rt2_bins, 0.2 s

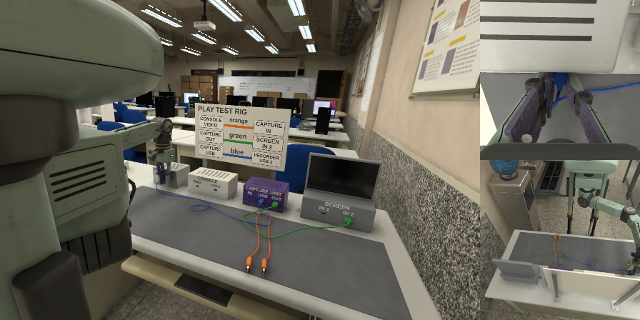R 785 313 50, 1 0 -100, 0 -100 0, 15. Base. Camera 33 -322 435, 90 33 -28, 36 -93 5

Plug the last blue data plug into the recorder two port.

0 133 128 128 128 128 128 237 128 128 128
